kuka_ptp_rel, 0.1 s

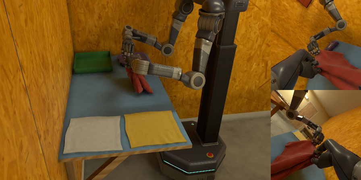R joints -4 24 12 87 70 -98 -84, 470 -27 958, 19 58 -80, -9 82 57, 3, tips 16 35 125, 22 53 126, 4 53 126, -13 48 122, -28 49 109. L joints 44 31 -36 82 92 -96 -86, 469 129 958, 18 -57 -80, 9 82 -57, 2, tips 16 -34 125, 22 -51 126, 3 -53 128, -13 -48 122, -28 -49 109. Torso joints 601. Base. Camera 641 1411 1564, -12 -86 -50, -99 15 -1

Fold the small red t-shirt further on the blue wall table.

R: PTP_REL {A1 0.19, A2 1.48, A3 -0.14, A4 -3.22, A5 -0.51, A6 0.38, A7 -0.42}
R: GRIP(0.0)
L: PTP_REL {A1 -1.41, A2 1.46, A3 0.18, A4 -3.30, A5 0.38, A6 0.63, A7 -0.66}
L: GRIP(0.0)
